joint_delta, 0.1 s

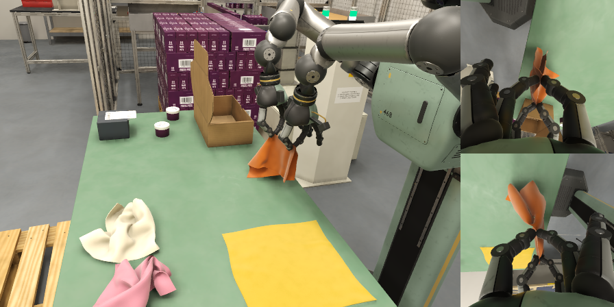R joints 129 44 -114 119 -73 36 -27, 433 -175 156, -12 17 -98, -97 -22 9, 0, tips 0 -11 144, 23 88 140, 0 5 145, -23 88 141. L joints 123 10 -102 109 -60 29 31, 409 -84 154, -5 -20 -98, 97 23 -9, 0, tips 0 13 144, 23 -78 145, 0 -3 145, -23 -78 145. Torso joints 654. Base. Camera 836 689 587, -26 -84 -48, -96 27 4

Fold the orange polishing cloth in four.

R507535507545504486588500t500512494i500500500m500485493r500500500 L502490494491507517434500t500474485i500500500m500536473r500500500 B500500500
